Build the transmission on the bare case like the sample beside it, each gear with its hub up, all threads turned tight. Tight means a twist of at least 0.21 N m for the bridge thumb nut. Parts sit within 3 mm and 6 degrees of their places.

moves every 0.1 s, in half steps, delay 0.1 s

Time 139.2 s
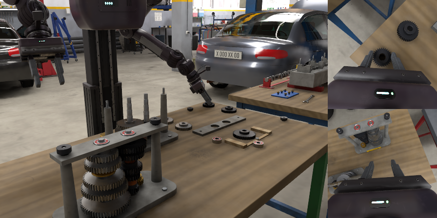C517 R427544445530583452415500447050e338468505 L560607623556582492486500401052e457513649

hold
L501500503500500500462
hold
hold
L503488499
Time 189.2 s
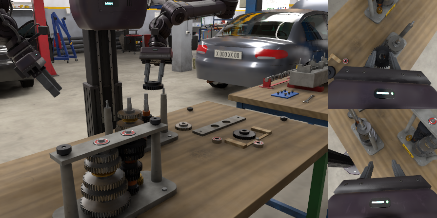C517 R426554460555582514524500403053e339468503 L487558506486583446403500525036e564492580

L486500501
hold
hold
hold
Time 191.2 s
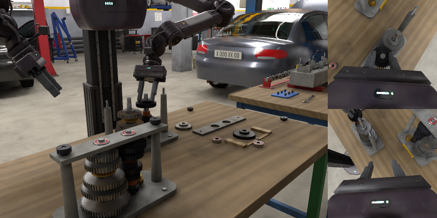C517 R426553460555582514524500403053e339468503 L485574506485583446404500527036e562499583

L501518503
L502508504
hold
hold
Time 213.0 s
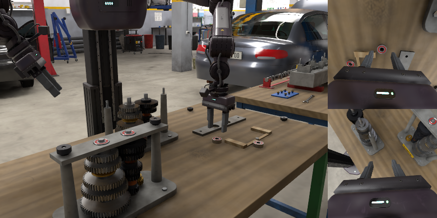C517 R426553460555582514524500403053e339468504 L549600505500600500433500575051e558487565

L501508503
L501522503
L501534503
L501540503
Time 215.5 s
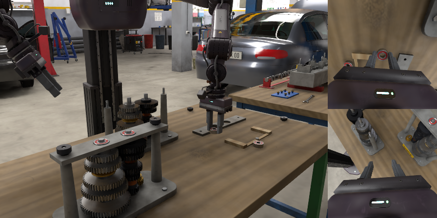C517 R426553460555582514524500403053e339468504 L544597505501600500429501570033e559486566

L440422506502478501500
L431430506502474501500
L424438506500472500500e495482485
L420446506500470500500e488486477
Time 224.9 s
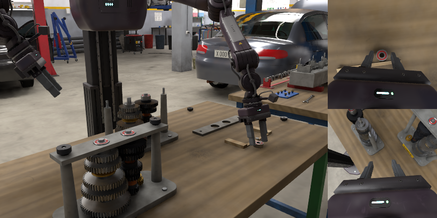C517 R426554460555582514524500403053e338469504 L584610494515596475415500448050e557493565

hold
hold
L501498503500498500460
L501498503500498500460
L499498502500500500460
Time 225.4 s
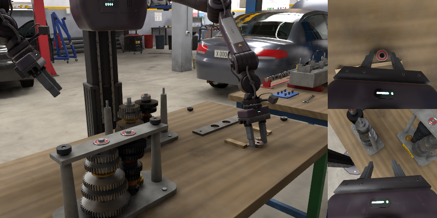C517 R426553460555582514524500403053e338469504 L584611494515596475415500447050e556494565

L500498504500500500460
L500498504500500500466
hold
L499494502
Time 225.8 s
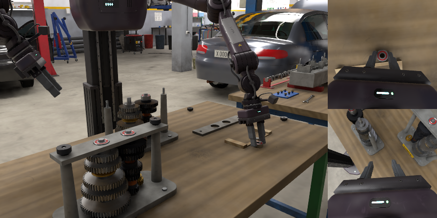C517 R426554460555582514524500403053e338469504 L584611494515596476415500447033e556494565

L493474503
L482450503
L452444502
L424448503500502500500
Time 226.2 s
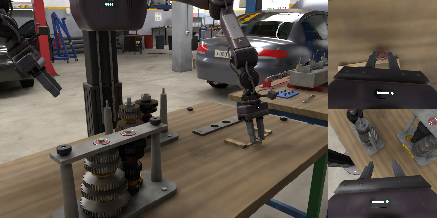C517 R426554460555582514524500403053e338469504 L581604494516596475415500447033e561487569

L409454504
L405460504
L401464501e499480490
L403464502500502500500e494482483
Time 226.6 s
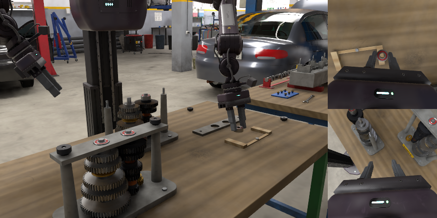C517 R426553460555582514524500403053e338469504 L560594494516596475415500448033e563481570

L405462504e492486481
L403462502e488488474
L403462502
L403464502
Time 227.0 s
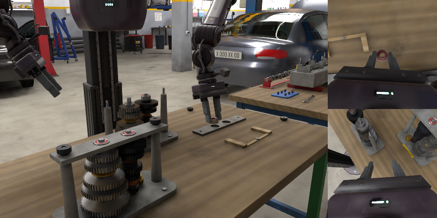C517 R426554460555582514524500403053e338469504 L541587494516595475414500449033e561479566

L403464502499502502500
L405462504
L405462504500502500500
L403462502
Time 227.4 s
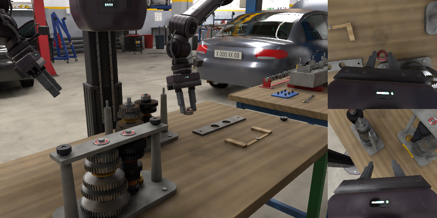C517 R426554460555582514524500403053e338469504 L517578494515595474414500450033e554478556

L405462504
L403462502e446492447
L403462502500502500500e434474442
L405462504e424450440
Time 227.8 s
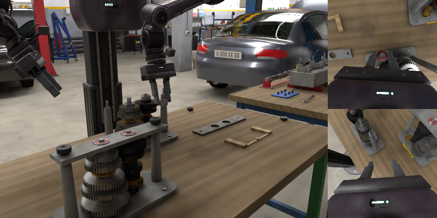C517 R426553460555582514524500403053e338469504 L495569494515595474413500450033e542475544

Re502502497 L406464505e416436445
L412468503e417448455
Re503502495 L437482504e442478472
L463496503e466498487
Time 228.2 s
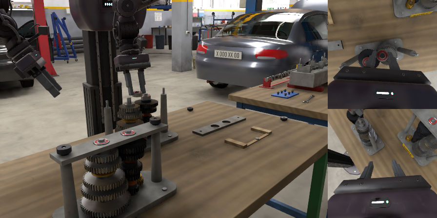C517 R425553460555582514524500403053e339469503 L474562494515595474413500451033e526464535

L486502503
L499498502500502500500
hold
hold
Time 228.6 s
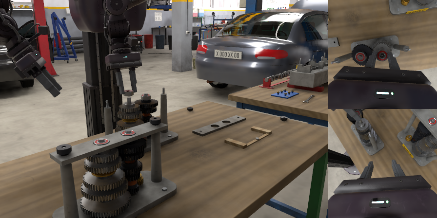C517 R426553460555582514524500403053e338470504 L472563494515596474413500451033e524465534

hold
hold
hold
hold
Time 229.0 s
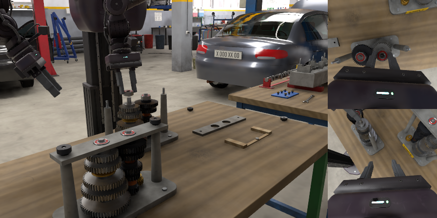C517 R426554460555582514524500403053e338470504 L471563494515596474413500451033e524465534

hold
L501502503
L501506503
L502508501
L502508501
L501508503
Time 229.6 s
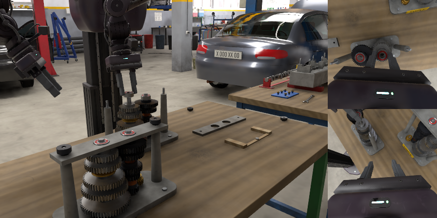C517 R426553460555582514524500403053e338470504 L472564494515596474413501451033e524466534

L501508505
L501512505
L501516505
L501516505
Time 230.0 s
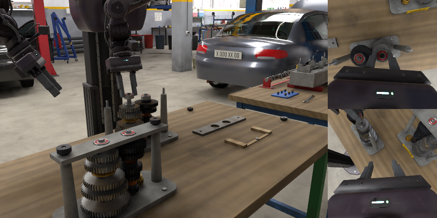C517 R426553461555582514524500403053e338470504 L472565494515595474413500451033e524467534

hold
hold
L501522505
L501530505
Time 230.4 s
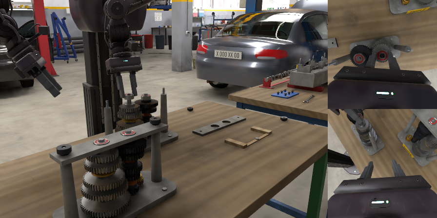C517 R426553461555582514524500403053e339470504 L472566494515595473413500451033e523467534

L502536504
L502536504
L501538505
L501536505
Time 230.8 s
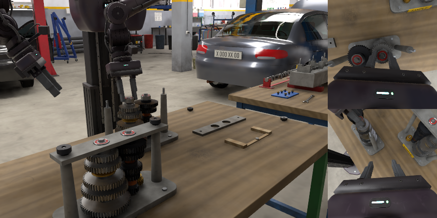C517 R426553461555582514524500403053e339470504 L472570494515595473413500451033e523469533

L502528504
L502526504
L502514504
L502504504
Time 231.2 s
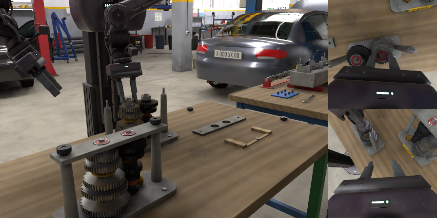C517 R426553461555582514524500403053e339470503 L472570494515595473413500451033e523470533

L501500505
hold
L501500505502500501500
hold
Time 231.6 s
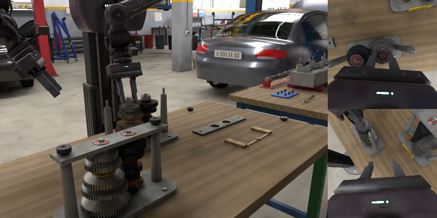C517 R426553460555582514524500403053e338470504 L472570494515595474413500451033e523470533

L501500503502500501536
hold
hold
hold
hold
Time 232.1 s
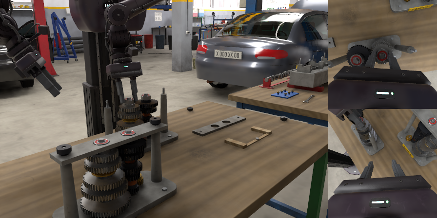C517 R426553460555582514524500403053e338470504 L472571494515595474413500451043e523470533

hold
L501494505
L511476513500504500500
L522458522503510499500
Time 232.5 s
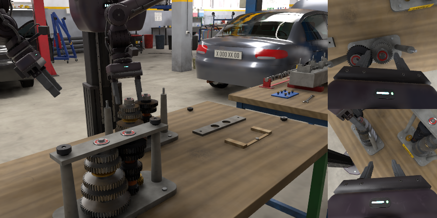C517 R426553460555582514524500403053e338470504 L472570494514596474413500451069e523470534

L548464536505522499500
L572480548507532500500
L583488552509536501500e585466556
L585488553510536499500
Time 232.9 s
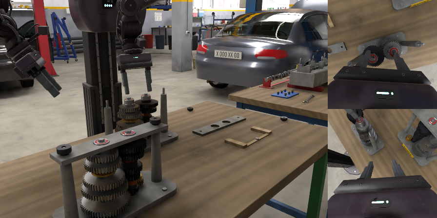C517 R426553460555582514524500403053e338470504 L484563503510597476405502469069e541461544

L583490552508536498500
L580492553508536498500
L581492551508536498500
L583492552510536499500
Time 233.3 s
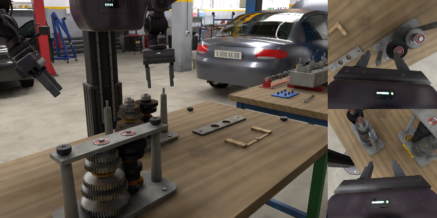C517 R426554460555582514524500403053e338469504 L500561512506598480400505494069e554457556

L583492552510536499500
L583494552508536498500
L583502552508538498500e537508590
L583512552508538498500e535534593
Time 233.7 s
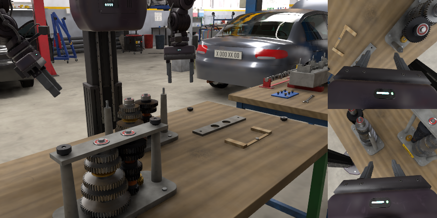C517 R426553460555582514524500403053e338469504 L519560523502599485402505522069e565453576

L583528552508536498500e528550586
L581544551508536498500e515546568
L574562547508532498500e510542550
L566574542508530498500e506544534
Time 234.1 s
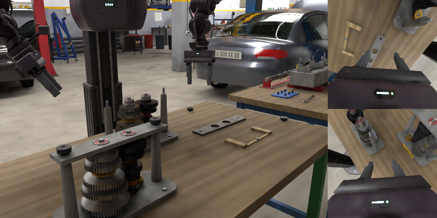C517 R426554461555582514524500403053e338469504 L539568536500600492414504551069e572464599

Re502502497 L559582538505526499500e501546522
L554588535505524499500e500546512
L550588533505522499500e498542496
L547586530504520498500e496544495
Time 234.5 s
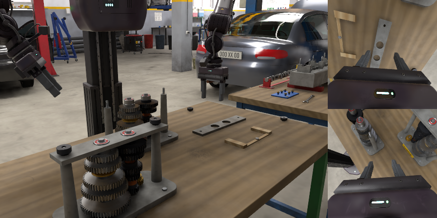C517 R426553460555582514524500403053e338469504 L552587544499600498426501567069e572474602

L538570523501516498500
L525550517501512498500
L513524510
L502504504500502500500
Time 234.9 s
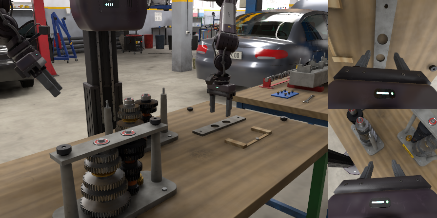C517 R426553461555582514524500403053e339469504 L560600548500600500433500574069e571479601

L499498502
hold
L500502500
L501514498
L501528498
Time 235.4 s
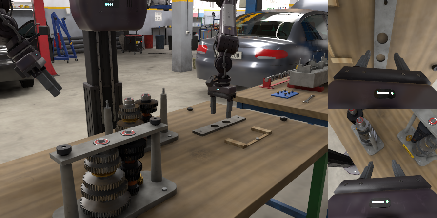C517 R426553461555582514524500403053e339469504 L560602548500600500434500575069e571480600

L501538498500502500500
L500540500
L499532502
L499522502
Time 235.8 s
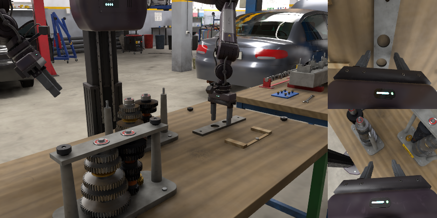C517 R426553460555582514524500403053e339469504 L560610547500600500434500575069e570485596

L499510502
hold
hold
L501498503500500500460
L501498503500500500460
